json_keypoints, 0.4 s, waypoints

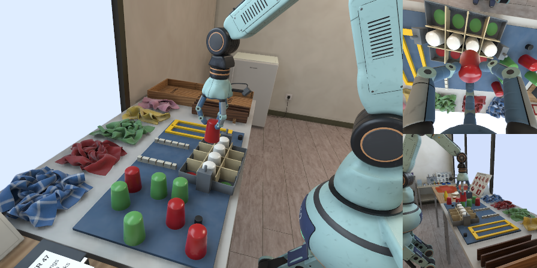R 386 -131 1006, 0 0 -100, 39 92 0, 39, tips 0 -27 146, 24 14 146, -24 14 146. Base. Camera 265 562 1331, 20 -86 -47, -96 -26 8
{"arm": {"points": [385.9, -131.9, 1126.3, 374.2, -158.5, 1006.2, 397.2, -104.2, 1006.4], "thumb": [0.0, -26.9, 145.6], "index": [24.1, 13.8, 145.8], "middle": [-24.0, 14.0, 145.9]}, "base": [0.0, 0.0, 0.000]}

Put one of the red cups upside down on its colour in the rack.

{"arm": {"points": [411.2, -219.6, 1109.8, 404.4, -240.4, 989.8, 418.5, -198.5, 989.9], "thumb": [0.0, -19.6, 142.7], "index": [14.0, 8.5, 141.9], "middle": [-13.9, 7.9, 141.8]}, "base": [0.0, -0.2, 0.000]}
